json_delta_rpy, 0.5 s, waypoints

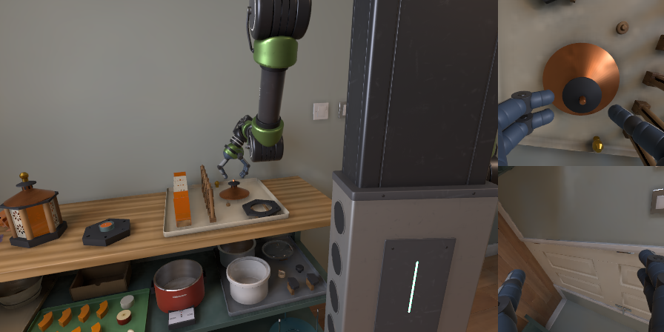R 476 -259 247, 84 -8 -54, 53 -5 84, 126, tips 0 -75 146, 12 74 147, -12 74 147. L 562 373 95, 1 3 -100, -34 94 2, 58, tips 0 38 136, 12 -37 137, -12 -37 137. Base. Camera -594 288 487, 96 1 -29, 0 -100 -3

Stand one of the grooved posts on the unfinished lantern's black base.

{"right": {"position": {"x": 0.5, "y": 0.1, "z": -0.2}, "rotation": {"roll": -0.2, "pitch": 0.0, "yaw": 0.2}, "index": {"index_x": 0.0, "index_y": -0.1, "index_z": 0.0}, "middle": {"middle_x": 0.0, "middle_y": -0.1, "middle_z": 0.0}}, "left": {"position": {"x": 0.0, "y": -0.2, "z": 1.8}, "rotation": {"roll": 0.0, "pitch": 0.1, "yaw": 0.0}, "grip": 0.67, "thumb": {"thumb_x": 0.0, "thumb_y": 17.0, "thumb_z": 9.0}, "index": {"index_x": 0.0, "index_y": -17.0, "index_z": 9.0}, "middle": {"middle_x": 0.0, "middle_y": -17.0, "middle_z": 9.0}}, "base": {"forward": 0.0, "left": -0.1, "turn_left": 0.0}}
